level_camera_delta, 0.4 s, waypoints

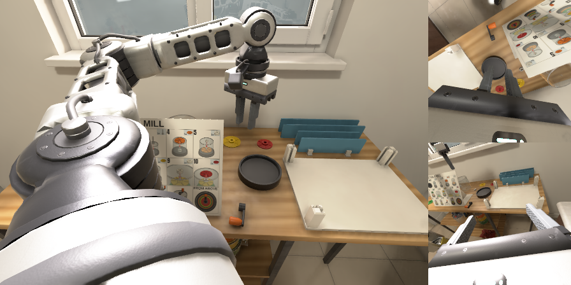R 501 287 6, -24 34 91, 97 0 25, 110. L 80 270 428, 0 100 0, -74 0 67, 26. Base. Head 62 38. Camera 1363, 0 62 78, 100 0 0

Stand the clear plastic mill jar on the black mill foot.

R500500500 L439545629500500500500 B500500500
